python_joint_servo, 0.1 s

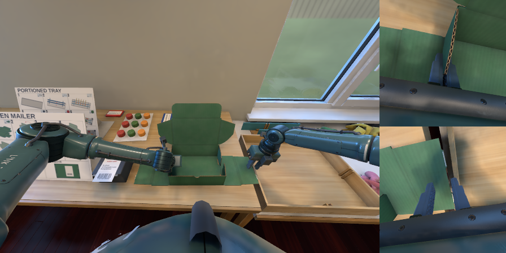R joints 81 48 -111 86 93 -58 33, 479 -261 27, -1 13 -99, 7 -99 -13, 30. L joints 73 33 -111 107 30 -67 99, 476 123 25, 54 3 -84, 6 -100 1, 3. Torso joints 439. Base. Camera 111 7 575, 75 6 -66, 8 -100 0
right.servo_j([1.422, 0.829, -1.945, 1.499, 1.626, -1.010, 0.568])
right.gripper.move(0.030)
left.servo_j([1.271, 0.578, -1.940, 1.860, 0.519, -1.169, 1.736])
left.gripper.move(0.003)
torso.move(0.439)
base.move(0.000, 0.000, 0.000)

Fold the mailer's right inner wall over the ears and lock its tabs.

right.servo_j([1.397, 0.805, -1.951, 1.473, 1.617, -0.985, 0.567])
left.servo_j([1.246, 0.572, -1.952, 1.841, 0.494, -1.141, 1.747])
left.gripper.move(0.004)
